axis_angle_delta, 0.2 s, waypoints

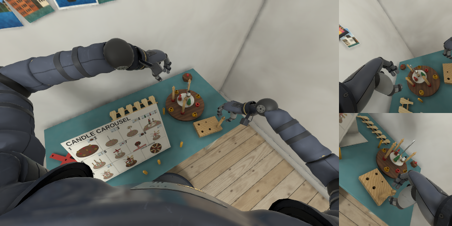R 511 -235 147, -1 0 -100, 65 76 -1, 30, tips 15 24 124, 24 69 125, 6 69 125, -10 41 66, -21 39 60. L 520 100 397, 21 -15 -97, -88 40 -25, 30, tips 15 -24 125, 24 -69 126, 6 -69 126, -10 -40 66, -21 -39 59. Base. Camera 118 11 753, 52 8 -85, 15 -99 0

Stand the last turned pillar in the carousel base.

right position: -0.1 0.0 -0.9; rotation: -0.46 -0.87 0.15 0.1; gripper: 3.0; thumb: 0.0 0.0 0.0; ring: 0.0 0.0 0.0; little: 0.0 0.0 0.0
left position: 0.0 0.0 0.0; gripper: 3.1; thumb: 0.0 0.1 0.0; ring: 0.0 0.0 0.0; little: 0.0 0.0 0.0
base: 0.0 0.0 0.0
